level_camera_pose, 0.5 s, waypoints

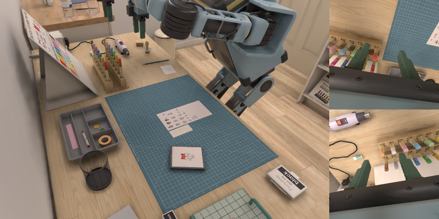R -273 387 1151, -1 100 -1, 46 0 -89, 60. L -105 390 965, -1 100 -1, 46 0 -89, 60. Base. Camera 652, 1 65 76, 100 -1 0
R432597538499600499546500411060 L474597491499600499546500411060 B500500500

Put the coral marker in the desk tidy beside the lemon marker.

done
